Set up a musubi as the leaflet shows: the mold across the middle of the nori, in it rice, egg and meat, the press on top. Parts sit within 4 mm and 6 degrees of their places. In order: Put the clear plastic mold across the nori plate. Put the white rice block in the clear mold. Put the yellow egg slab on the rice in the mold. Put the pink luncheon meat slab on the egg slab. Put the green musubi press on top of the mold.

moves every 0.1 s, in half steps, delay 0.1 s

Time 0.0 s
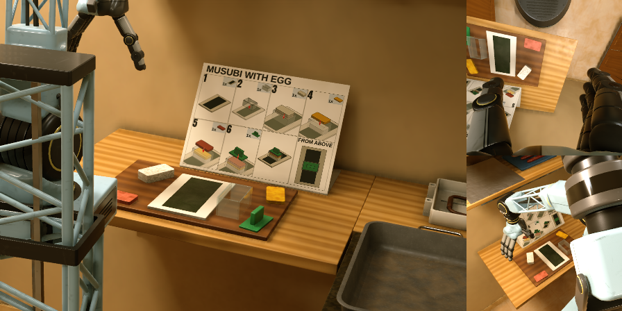C521 R428615703499600500402499518152t500408676i530590678m500590678r470590678e419501597

hold
B495500500
B483500500
B468500500
B454500500
B446500500
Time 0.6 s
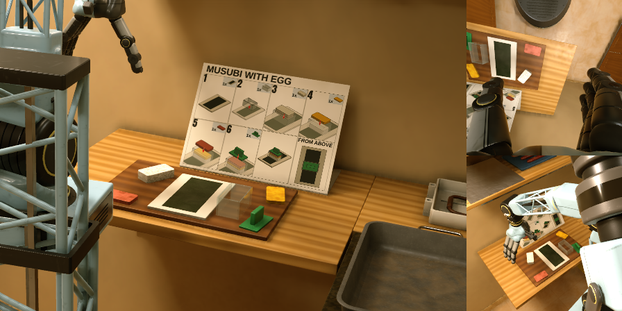C521 R426615695499600500402499518152t500408676i530590678m500590678r470590678e418501591

B443500500
B446500500
B454500500
B468500500
B484500500
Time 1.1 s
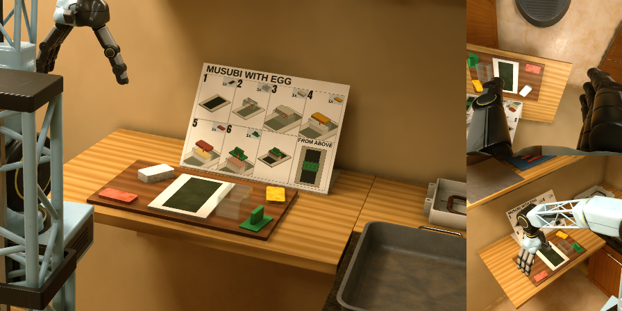C521 R421615668499600500402499518152t500408676i530590678m500590678r470590678e413501565

hold
hold
hold
hold
Ri500502499r500502499
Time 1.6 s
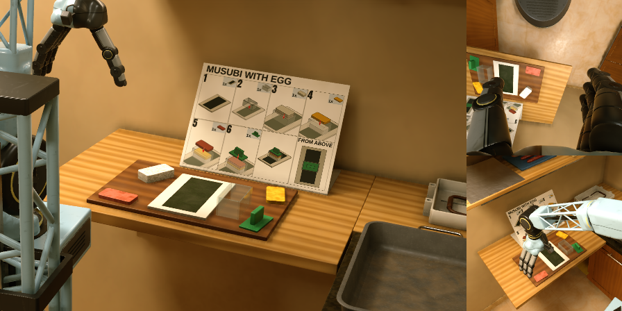C521 R421615667499600500402499518152t500408676i530590678m500590678r470590678e412501561

Ri500510495r500510495
Ri500520490r500520490
Ri500523487r500523487
Ri500525484r500525484
Ri500516489r500516489
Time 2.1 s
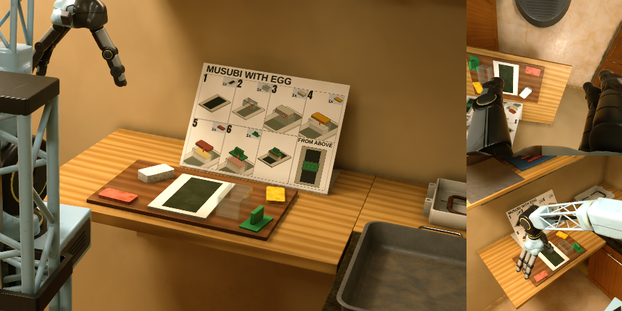C521 R421615667499600500402499518152t500407676i530611668m500590678r470611668e412501561

Ri500511491r500511491
hold
hold
R511504502t500503500i500502498m500497500r500502498
R527512503t500507500m500494500
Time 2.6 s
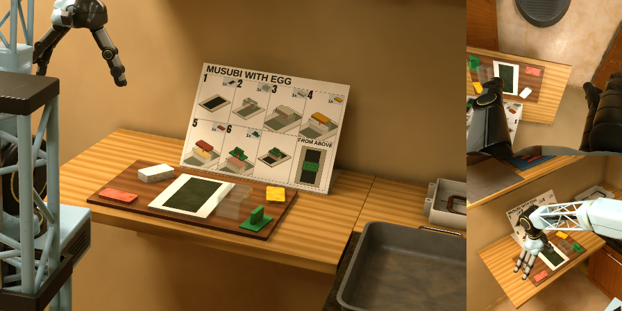C521 R421615667499600500402499518152t500407676i530622660m500590678r470622660e412501561

R553522509500502500500t500509500i500503497m500491500r500503497
R576532510501504502500t500510500m500490500
R598546513501506502500t500510499m500489499
R614558514501506502500t500509499m500489499
R619570518500506500500t500507500m500490500
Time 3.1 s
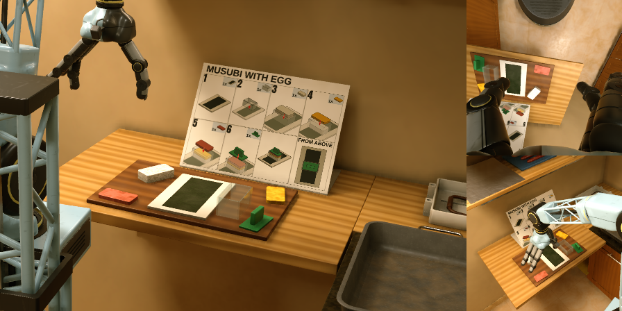C521 R436622669498600500402498521134t500420676i530621660m500577679r470621660e417502567

R620580517500506500500t500506500m500490500
R620594517t500506500m500494500
R620604517502504499500t500507500m500495500
R619610518503506500500t500508499m500497500
R619608518503506500500t500498500m500496500r500503497
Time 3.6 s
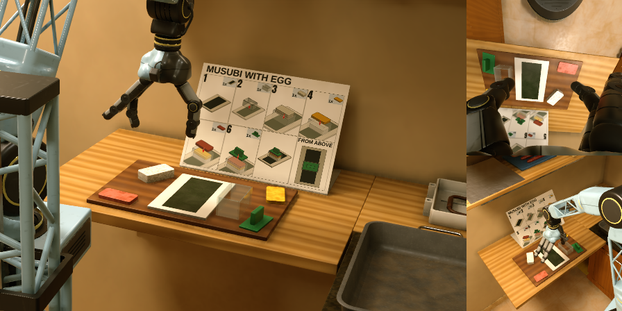C521 R470647674497600500403497525110t500430676i530621660m500564678r470621660e435508585

R619600518502506499500t500501500i500501499m500490500r500501499
R620590517502506499500t500499500i500504496m500499500r500504496
R616576518503506498500t500505500i500504496
R609564515503506498500t500505500r500505496
R588550513502504499500r500503497
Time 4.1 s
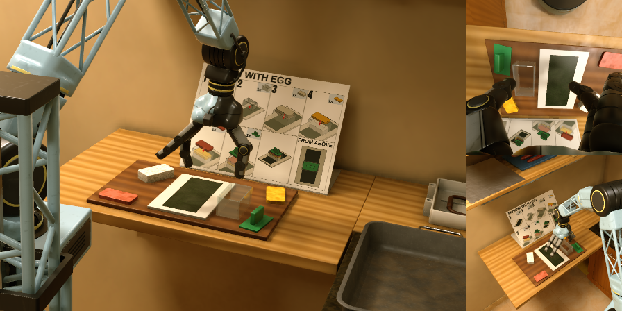C521 R500670679496600501405496531104t500433676i530620661m500560678r470620661e458523602

R564540511502502499500r500505496
R537526508
R517514503r500502498
R504504502
hold
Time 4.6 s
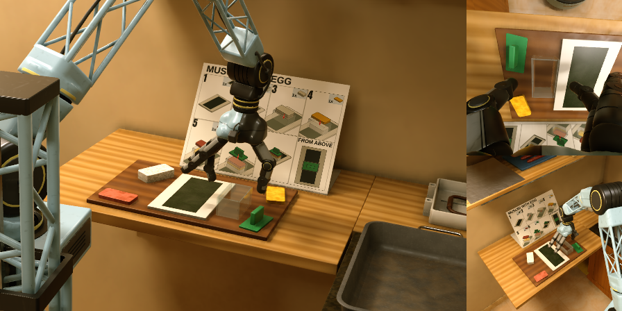C521 R513678680496600501405496532102t500435676i530620661m500561678r470625657e469531607

hold
R500500500
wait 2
R498504501t500504500m500496500
R496510505t500507500m500493500
R496518505t500510500m500490500
